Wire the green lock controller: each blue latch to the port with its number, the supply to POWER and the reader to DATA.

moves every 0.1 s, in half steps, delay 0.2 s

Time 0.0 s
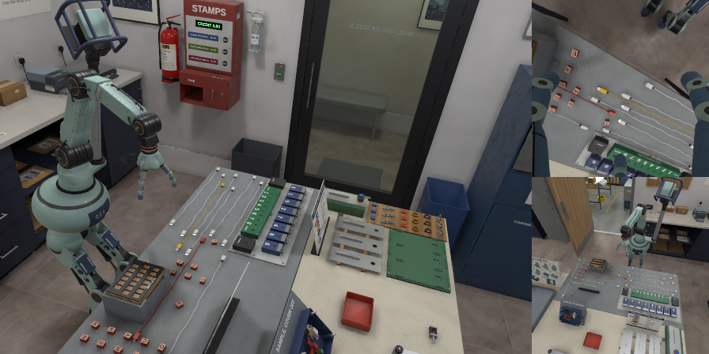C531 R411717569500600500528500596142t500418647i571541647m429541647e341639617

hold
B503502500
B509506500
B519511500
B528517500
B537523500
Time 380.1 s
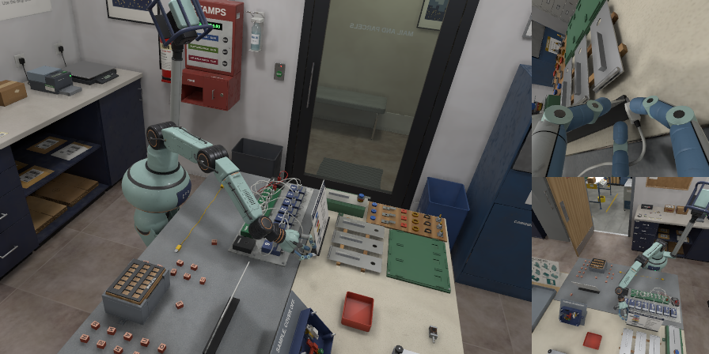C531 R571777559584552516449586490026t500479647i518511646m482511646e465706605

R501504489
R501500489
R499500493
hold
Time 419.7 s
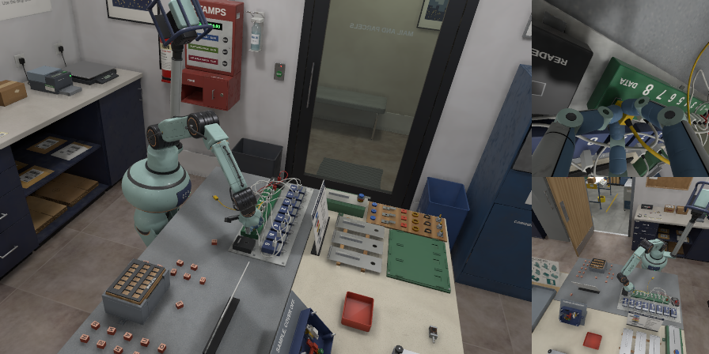C531 R510770584515587546524452584005t500494642i512503645m487503645e454669611

R500502500t500501500i468494478m532494478
R500500500t500500501i476492484m524492484
R500500500t500501500i491498496m509498496
Rt500499499i501501500m499501500
Rt500497499i502502500m498502500
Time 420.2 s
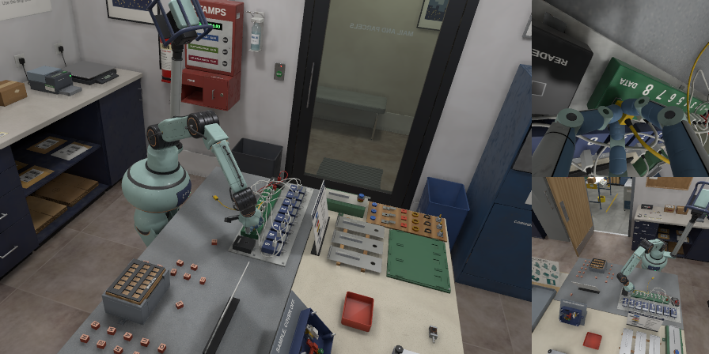C531 R510770584515587546524452584006t500493643i513502645m487502645e454669611

Rt500495500i503503500m497503500
Rt500489502i505506500m495506500
Rt500490503i505507501m495507501
Rt500492503i502505501m498505501
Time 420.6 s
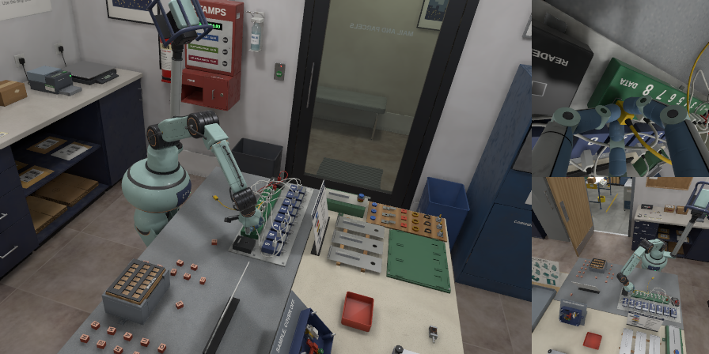C531 R510770584515587546524452584013t500489643i516505645m484505645e454669611

R500498500497500500500t500496502m500502501
R500492503483500504500
R502484506466500512500
R502480509459500516500t500499500
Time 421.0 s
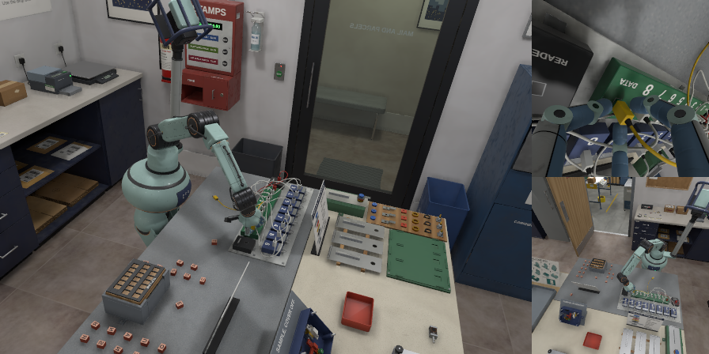C531 R510770583515589544524454585026t500480646i519511646m481511646e454666613

R505482509457500514500
R504482507457500514500
R504484507459500513500t500504500i496498500m505498500
R502490506474500509500
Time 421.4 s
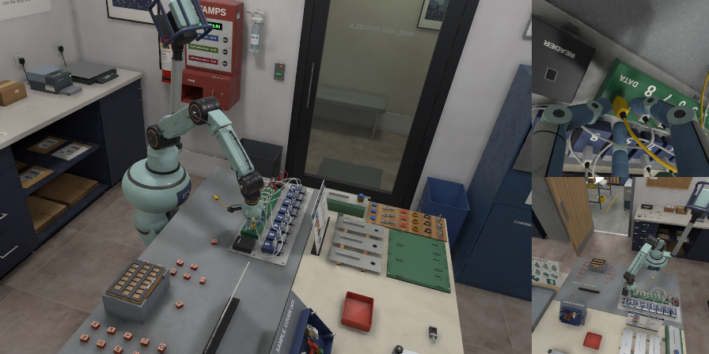C531 R510767584505599515528484595027t500479646i519511646m481510647e455655626

R501496502i496498500m505498500
Rt500504500i496498500m505497500
Rt500504500i496498500m504497500
Ri496498500m505497500
